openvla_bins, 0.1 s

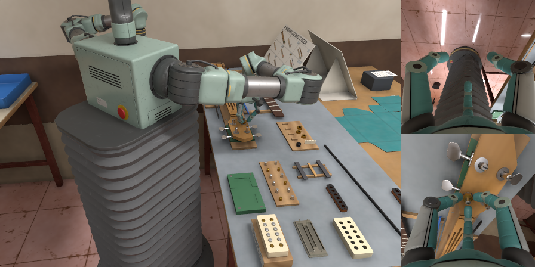R 181 -63 1274, -3 84 55, -100 -7 4, 24, tips 0 -20 146, 17 10 146, -18 10 146. L -272 -320 1458, 3 84 54, 76 -37 53, 80, tips 0 48 147, 42 -24 146, -41 -24 146. Base. Camera 709, -2 -84 -55

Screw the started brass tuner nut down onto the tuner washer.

128 128 127 129 91 104 46 128 128 128 128 128 128 128 128 128 128 128 128 128 128 128 144 128 128 128 128 128 128 128 128 128 128 128 128
